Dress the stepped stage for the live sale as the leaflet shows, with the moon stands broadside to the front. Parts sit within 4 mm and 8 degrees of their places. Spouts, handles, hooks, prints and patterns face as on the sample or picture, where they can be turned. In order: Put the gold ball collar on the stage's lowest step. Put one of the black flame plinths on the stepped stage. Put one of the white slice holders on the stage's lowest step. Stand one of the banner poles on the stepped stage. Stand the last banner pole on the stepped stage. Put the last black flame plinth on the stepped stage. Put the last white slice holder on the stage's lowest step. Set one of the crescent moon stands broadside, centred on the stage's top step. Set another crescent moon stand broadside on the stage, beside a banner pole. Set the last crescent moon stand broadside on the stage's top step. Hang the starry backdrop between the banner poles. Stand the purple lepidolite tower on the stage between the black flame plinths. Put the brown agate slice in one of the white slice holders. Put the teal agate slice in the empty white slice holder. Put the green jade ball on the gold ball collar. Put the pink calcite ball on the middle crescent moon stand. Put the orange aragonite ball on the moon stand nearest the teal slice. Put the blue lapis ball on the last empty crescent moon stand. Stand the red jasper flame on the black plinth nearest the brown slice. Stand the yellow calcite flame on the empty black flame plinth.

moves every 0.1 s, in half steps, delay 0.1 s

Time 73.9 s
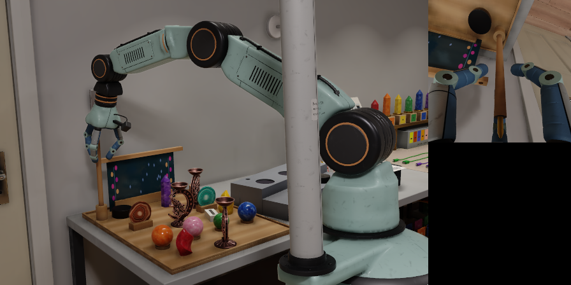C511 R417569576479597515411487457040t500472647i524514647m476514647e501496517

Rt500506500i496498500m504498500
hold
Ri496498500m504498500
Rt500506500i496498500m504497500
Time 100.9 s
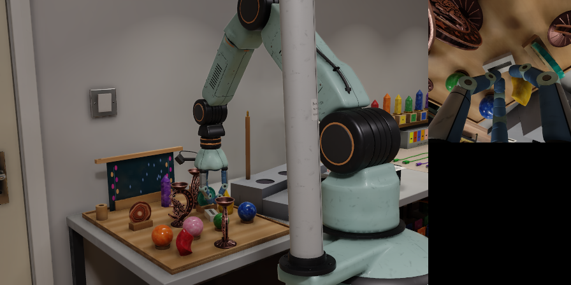C511 R496602573500600500558500581010t500494647i520512647m493504648e529476524

Ri496498500
Ri496498500
Ri496498500
Ri496497500
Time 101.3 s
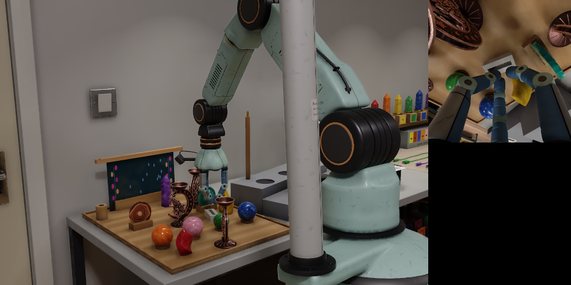C511 R496602573500600500558500581006t500494647i516509647m493504649e529476524

Ri496497500
R500502500i496497500
R500508500i495498500
R500518500i495498500
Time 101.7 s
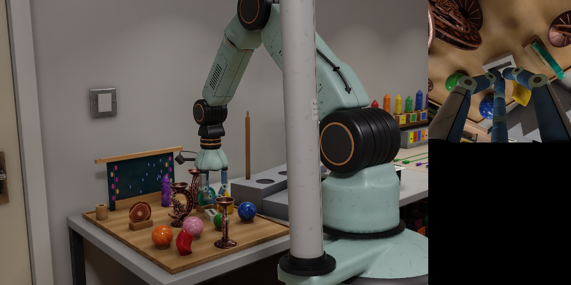C511 R496603573500600500558500581002t500494647i511506647m493504649e529476524

R500526500i495498500
R500528500502500500500i495497499
R500522500i495497499
R500516498t500504498i495497497m508496496
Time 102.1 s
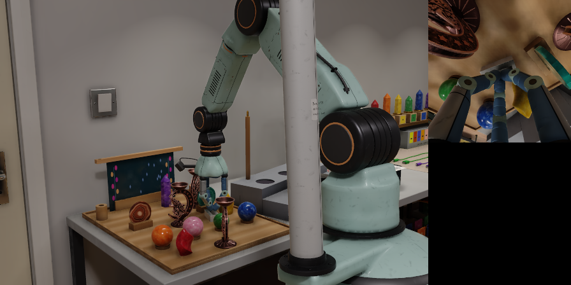C511 R496608573500600501558499581000t500493647i508505647m493504648e527479526

hold
Rt500505497
R502506498
R508506493t500510494i489494493m512493492
R513506487t500517490i480489486m521488484
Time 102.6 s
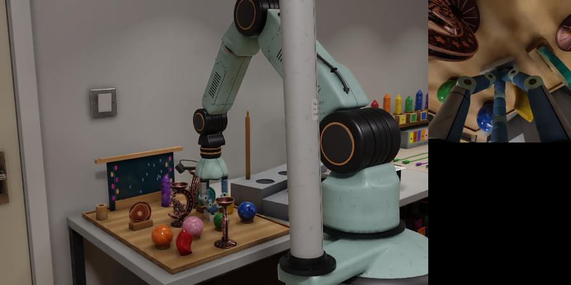C511 R497609573500600501558499581000t500493647i508504647m495504647e528479526

R515504485t500523486i474485479m527483477
R513504489
R508504493
hold
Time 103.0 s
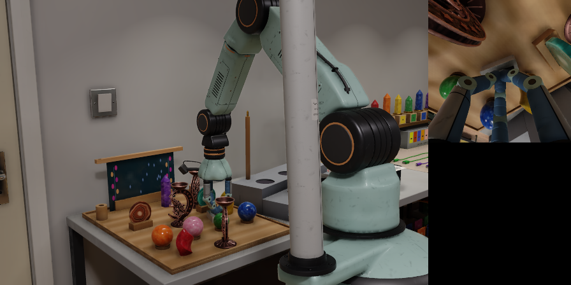C511 R499609571500600501558499581000t500495646i506503646m496504646e529478526

R502502498
R500496500
R502490500t500519488i477487482m525484480
R504488502500494500500t500501496i493496493m508494492
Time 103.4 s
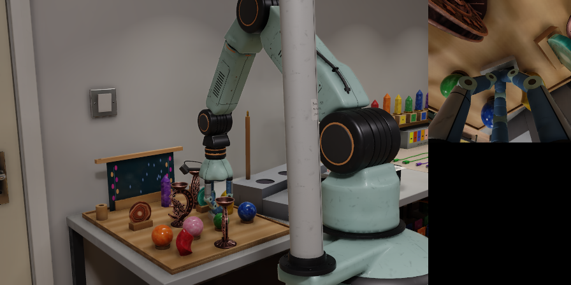C511 R500608570500600501558499581000t500495646i506504646m495504647e529477525

R506490502500488502500t500478501i520512501m479511500
R506494504498484504500t500459501i529517501m467518500
R508498503498478506500t500464502i534520502m469518502
R510498505499474508500t500476499m475515500
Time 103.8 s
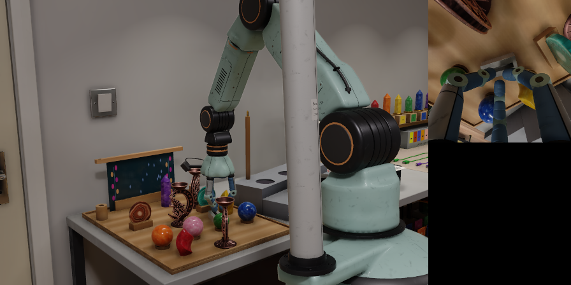C511 R501606571499600500552500585027t500477647i518511646m483510646e530476525

R512496505501472508500t500490499
R512496505500474506500t500495499
R512498503498478504500
R508500503498482504500i501501500
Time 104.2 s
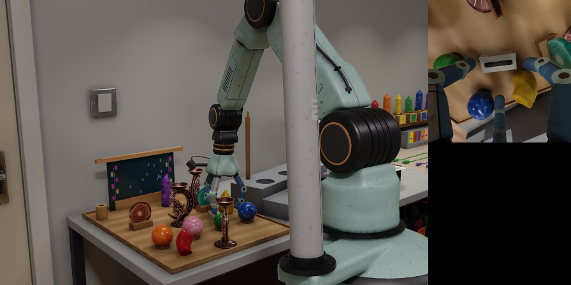C511 R503606572493600499534503594080t500452647i541524647m459524647e533475525

R506500504500488504500
R504500502500492502500
R502500500500494502500
hold
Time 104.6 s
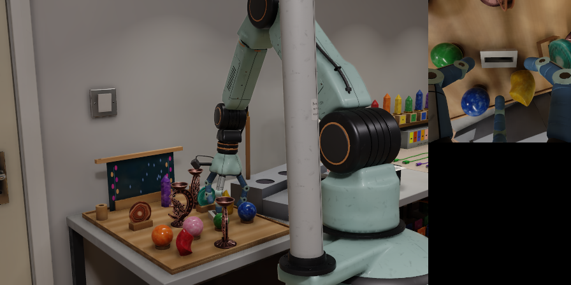C511 R505606572491600498524504597082t500451646i542524647m458525646e535475526

hold
R500504500
R498512498498502500500
R498522498
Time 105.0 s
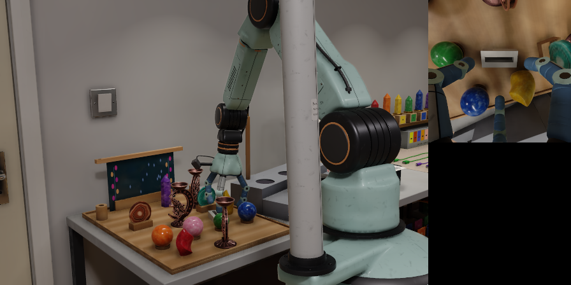C511 R505606572490599498523504597082t500451646i542524647m458525646e535476527

R498528500
R500524500
R500516500
hold
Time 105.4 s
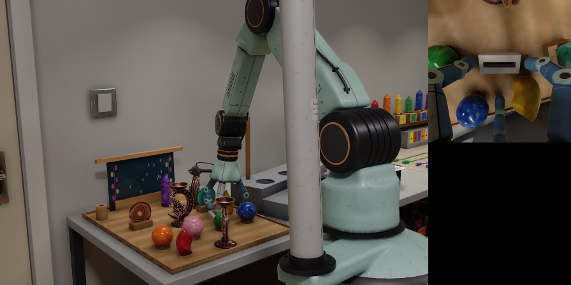C511 R504611572490599497523505597082t500451646i542524647m458525646e534478529

hold
Rt500506500i495497500m505497500
Rt500512500i490494500m510494500
Rt500505500i497498500m503498500
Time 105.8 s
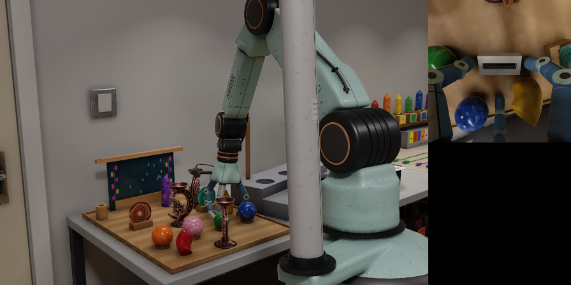C511 R504612572490599497523505597080t500452646i541524647m458524646e533479529

Rt500504499i494497499m506496499
Rt500506499i491494498m508495499
Rt500509498i488492497m511494497
Ri491492498
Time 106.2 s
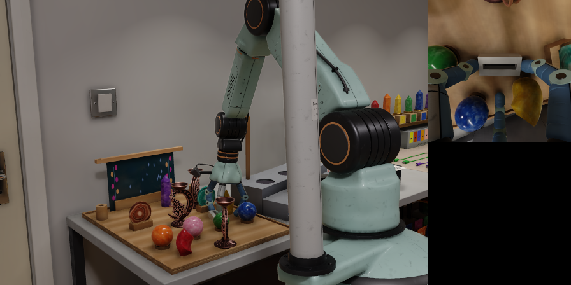C511 R504612572490599497523505597063t500459646i534522646m468519646e533479529

Rt500511498i490490497m507496498
Ri491489497
Rm503498500
Ri491488497
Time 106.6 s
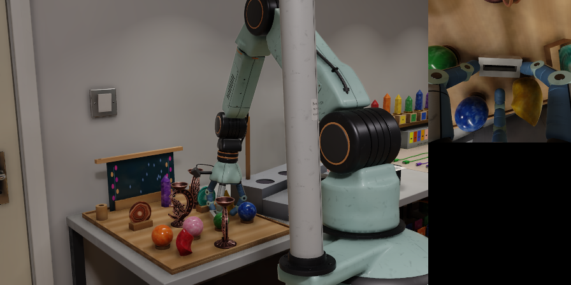C511 R504612572490599497523505597056t500460646i533523646m476514643e533479529

hold
R500488500
R502474498i492487497
R509450491
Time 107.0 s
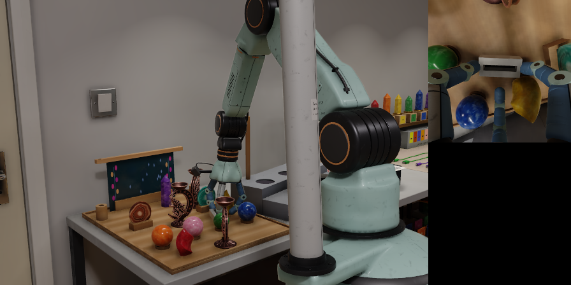C511 R504609572490599497523505597055t500460646i533523646m477513644e534477528

R521430485
R541426485
R561430490500502500500
R578442501500506498500i492486497
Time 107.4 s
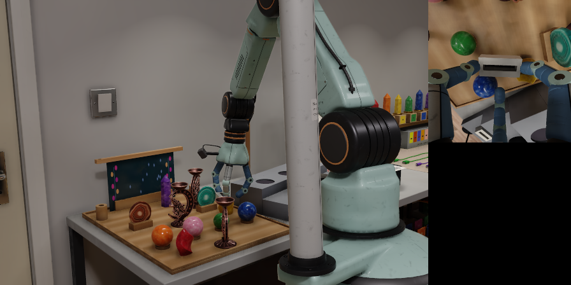C511 R511596569490599498523505597055t500460646i533522646m477513644e540469521

R589454512500510498500
R594470522498516500500
R596482527498522500500
R597488535500526500500
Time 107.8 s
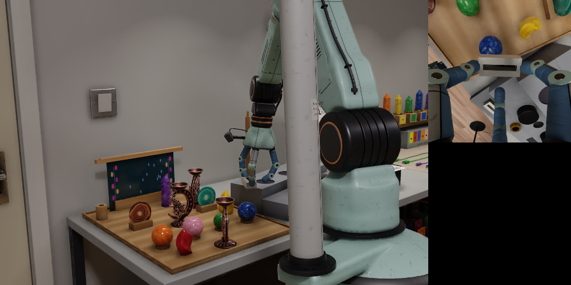C511 R530587572489599498533505594055t500460646i534522646m477513644e550462515

R597494537500528500500
R595502540500526498500
R593506544500526498500
R589508546500526500500
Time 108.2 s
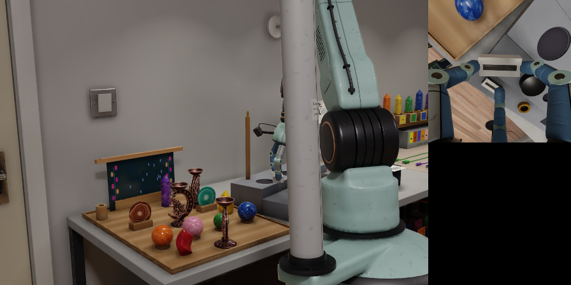C511 R554586582489599501553505585055t500460646i534522646m477513644e561463519

R589512546500526500500
R590514548500526500500i492486497
R588516550502526500500
R586520552502526498500
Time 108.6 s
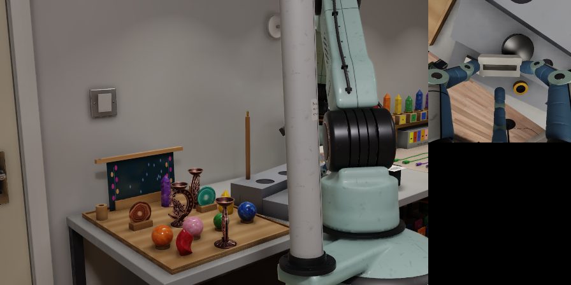C511 R571589591488599502567507574055t500460646i534521646m477513644e568467525

R586522554500526498500
R586524554500528500500
R582526554502528500500
R582528556502526500500
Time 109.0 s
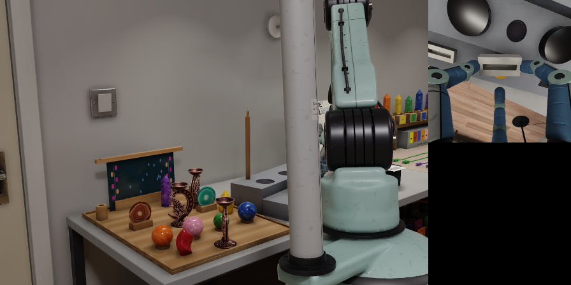C511 R590594603489599504581507559055t500460646i535521646m477513644e577476534

R580530555502524500500
R578534557502524498500
R574534557502524498500
R562532550502514500500
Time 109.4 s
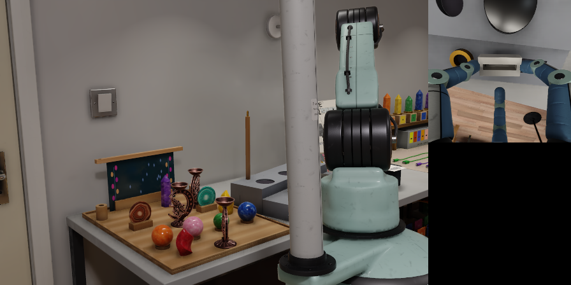C511 R608601615490599507590506543055t500460646i535521646m477513644e587488543

R549528541
R532522528
R519516517
R511508507
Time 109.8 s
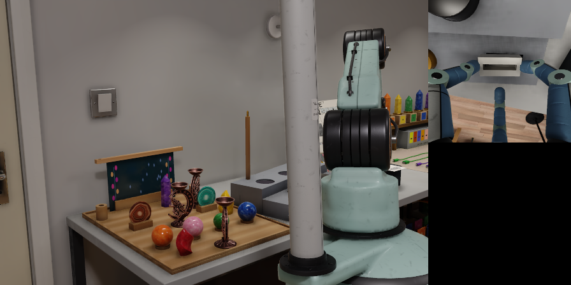C511 R618607623490599507592507539055t500460646i535521646m477513644e594501549

hold
hold
hold
R500500500500502498500
R500504500498506496500
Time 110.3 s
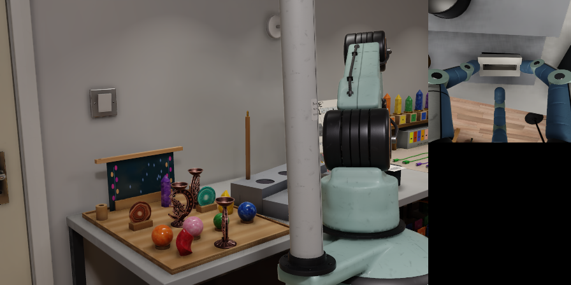C511 R618607623490599508592506539055t500460646i535521646m477513644e595502549

R500506500498508498500
R500508500
R500508498
R500510498
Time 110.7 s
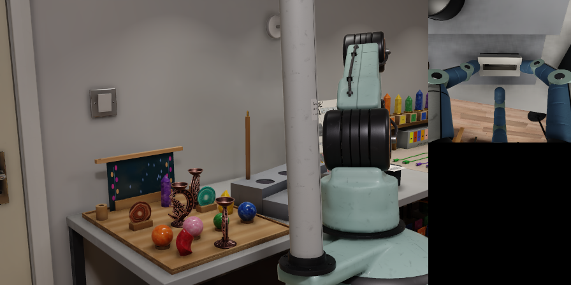C511 R618608624492599507593505535055t500460646i535521646m477513644e594502550

R500510500
R500510500
R500508500
hold
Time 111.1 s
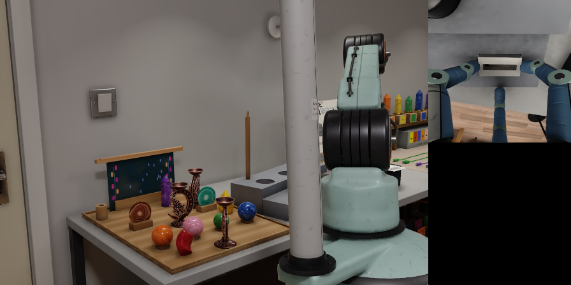C511 R618610623492599507593505535055t500460646i535521646m477513644e594503550

R500500500
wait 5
Rt500505499i496494499
Rt500500501i499500500
Rt500498500i502501500m498501500
Rt500496500i503502500m496502500
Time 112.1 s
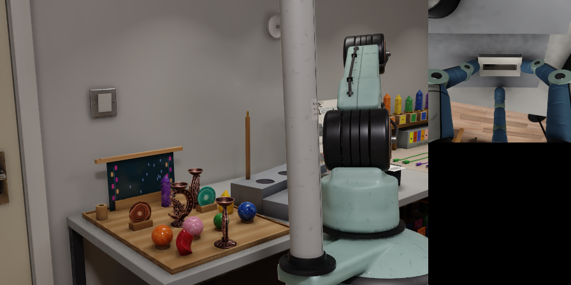C511 R618610623492599507593505535056t500459647i535522647m477513644e594503550

Rt500490500i509504500m484509502
Rt500488500i512505500m482510503
Rt500494500i507502500m484509502
Ri502500500
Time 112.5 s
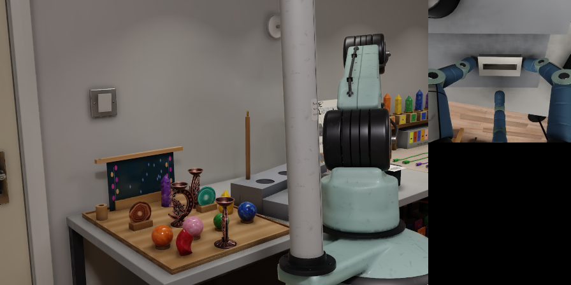C511 R618610623492599507593505535076t500450647i542525647m466520645e594503550

Rm495503500
hold
R500494500
R500482500
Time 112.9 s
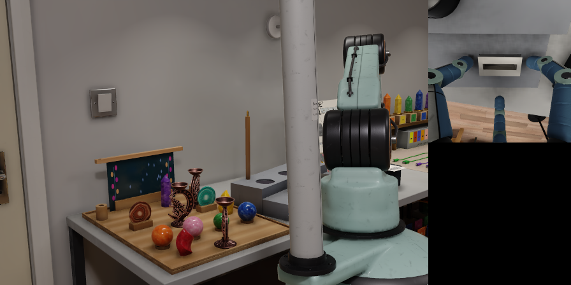C511 R618610623492599507593505535086t500449647i545526647m457525646e594503550

R492474495t500512500i490494500m511494500
R479474485
R458472473t500511500i490494500
R437468458t500504499i495497499
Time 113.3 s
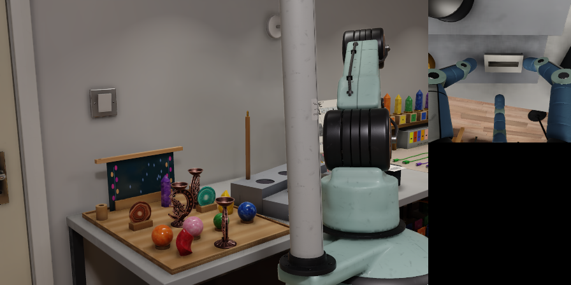C511 R615605621492599507593505535067t500459647i537521647m464521646e591496547

R422464449t500502500i497499500
R414464446t500504499i496498499m504497499
R412466446t500501500i499500500m500499500
R410470448
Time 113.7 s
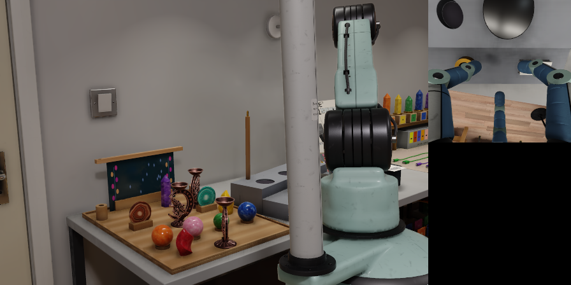C511 R600598612492599508593505535060t500462646i533519646m467519646e583484541

R408472450498496500500
R408474452498490500500
R407474454498484498500m500501500
R405478456496480498500
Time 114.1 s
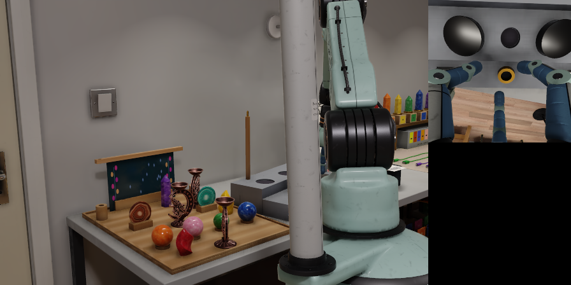C511 R578591599492599507592504540059t500462646i532519646m467518646e570471530

R403482459496476498500
R401484461498476498500
R399486463498476498500
R399488465498474498500
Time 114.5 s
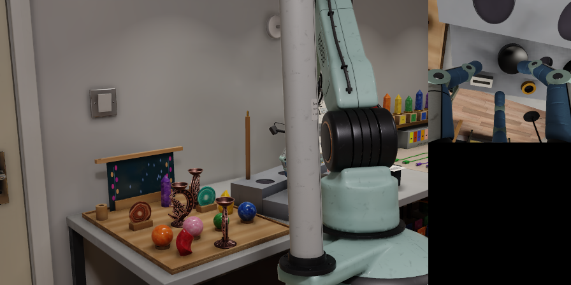C511 R559588591494600505585503553059t500462646i532519646m467519646e562467524

R397490465498474498500
R397492467498476498500
R397494467498476498500
R395494467498476498500
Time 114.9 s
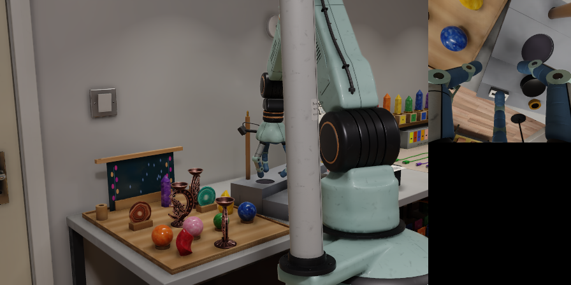C511 R534585583496600502572501570059t500462646i532519646m467519646e550464518

R395492467498476498500
R400492469498474498500
R397494467500474498500
R397494465500476498500
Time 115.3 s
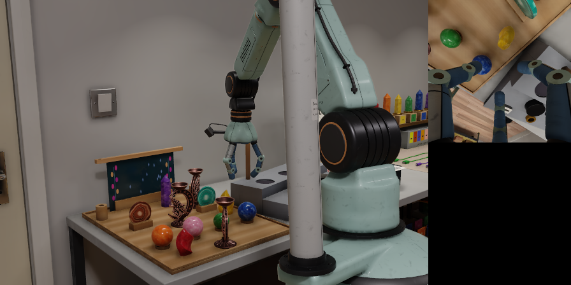C511 R514584576498600501559501581059t500462646i532519646m467519646e543465516

R399492463500476498500
R399490463500476498500
R403492463500480498500
R409494464498488500500
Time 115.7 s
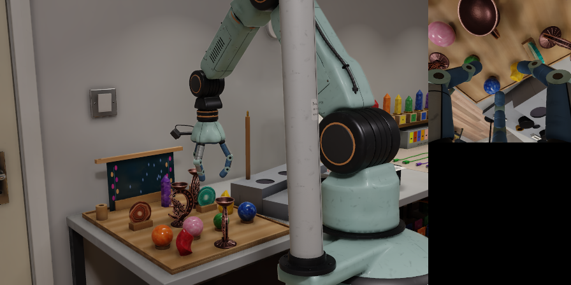C511 R492582569500600501543499590059t500462646i532519646m467519646e533467513

R428496471
R453498481
R475500490
hold
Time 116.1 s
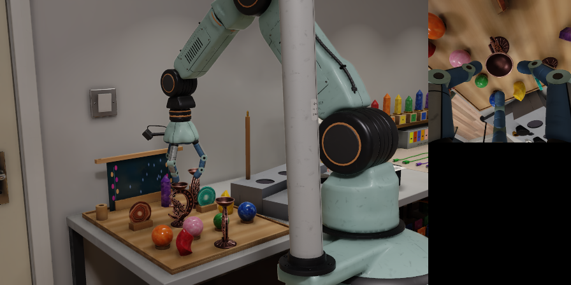C511 R476581562501600500538499592059t500462646i532519646m467519646e526469511

hold
hold
hold
R500504500502498500500
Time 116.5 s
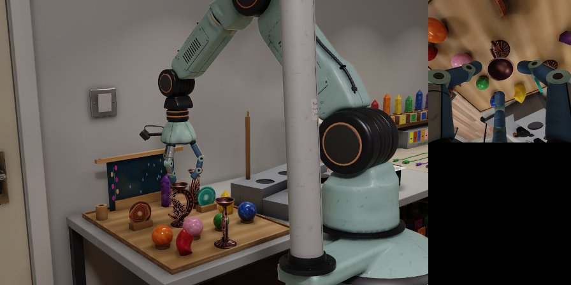C511 R475581562500600500538500592059t500462646i532519646m467519646e526469511

R500512498
R500524498
R500534500
R500538500
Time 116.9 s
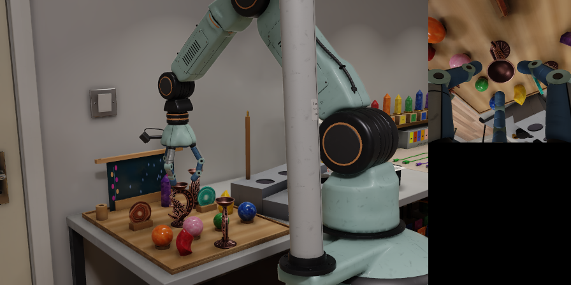C511 R475584562500600501537499593059t500462646i532519646m467519646e525470512

R500536500
R500528500
R500518500
R500506500
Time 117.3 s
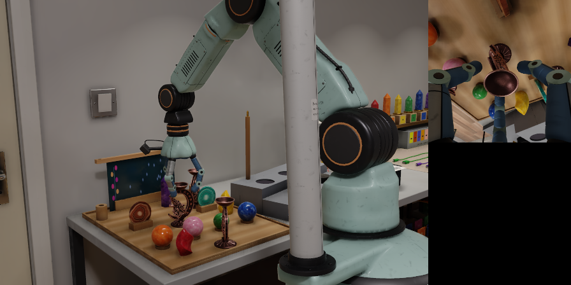C511 R475591562501600501537499593059t500462646i532519646m467519646e522473514

hold
hold
Rt500504500i496498500m504498500
hold
Rt500504500i496498500m504498500
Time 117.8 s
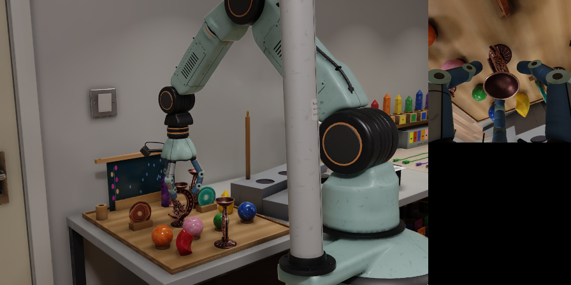C511 R475592562500600501537499593054t500465646i530518646m470518646e522474515

Rt500504500i496498500m503498500
Rt500504500i496498500m503498500
Rt500504500i497498500m503498500
Rt500504500i497497500m503498500
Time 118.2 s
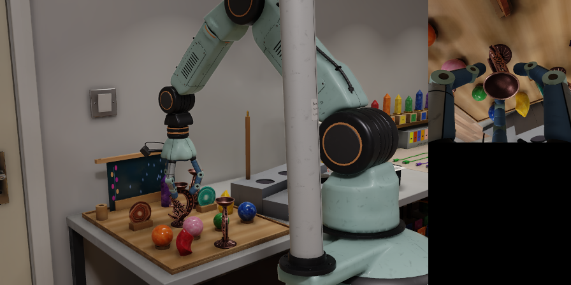C511 R475592562500600501537499593046t500469646i526516646m473516646e522474515

Rt500504500i497498500m503498500
Rt500504500i497498500m503498500
Rt500504500i496498500m500499500
Rt500504500m498501500
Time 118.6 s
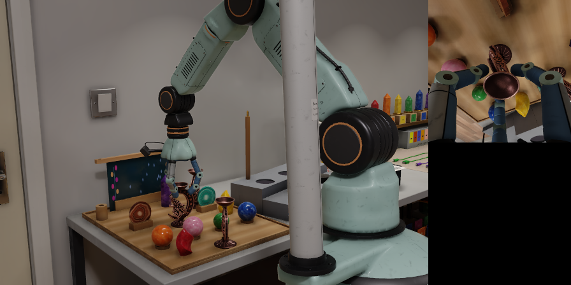C511 R475592562500600501537499593037t500475646i523513646m476514646e522474515

Rt500504500i496498500
Rt500504500i496498500
Rt500504500
Rt500504500i496498500
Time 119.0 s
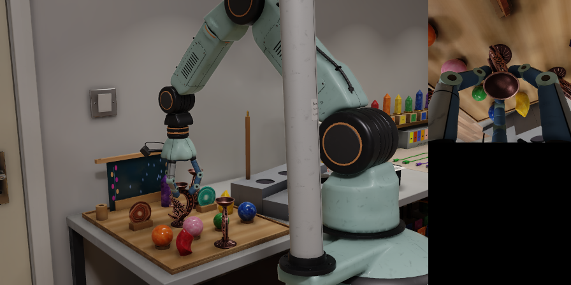C511 R475592562500600501537499593033t500479646i519511646m474515646e522474515

Rt500504500i496498500
Rt500499500i496498500
Ri496497500
Rt500502499i497498498m503498499
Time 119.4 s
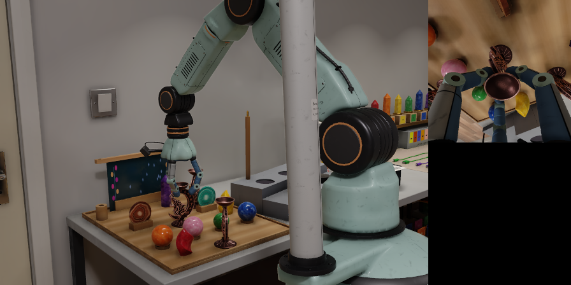C511 R475592562500600501537499593029t500480646i515509647m474515646e522474515

Rt500507498i493496496m508496498
Rt500508497
Rt500506498i495496497m506497498
R500500500t500505499i496495498m504498499
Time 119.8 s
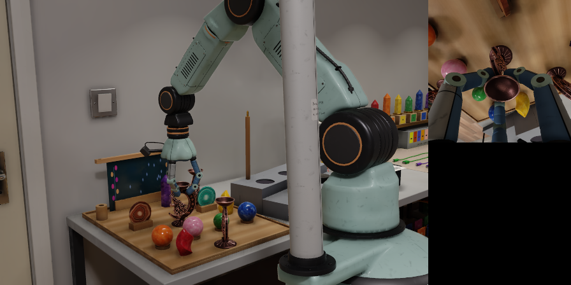C511 R475592562500600501537499593019t500485645i512508645m480512645e522474515

Rt500505498i494494497m505497498
Rt500506498i493494496m506497498
R500498500t500506497i492494496
R500490500t500507497i491493495m506498498
R504478502
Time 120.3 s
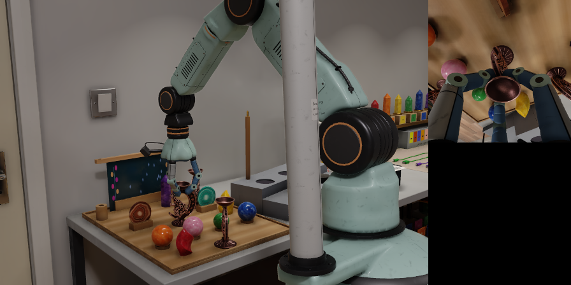C511 R475592562500600501537499593015t500487645i511507644m482510644e522474515

R520466505502498500500i492493496m506498498
R537454509502496500500
R555444516500494500500t500508497i490492495m508497497
R572438521498492500500t500509496i489491493m510496496
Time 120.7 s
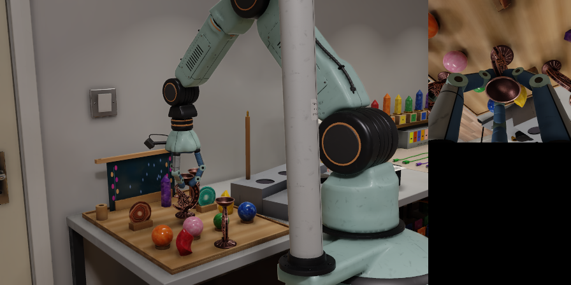C511 R480584563500600502535498594015t500487645i511507645m483510644e529468511

R580438525500492498500t500510495i487490491m511495494
R586442528500492498500
R586448532500490498500i487490492m511496495
R589454536500490498500
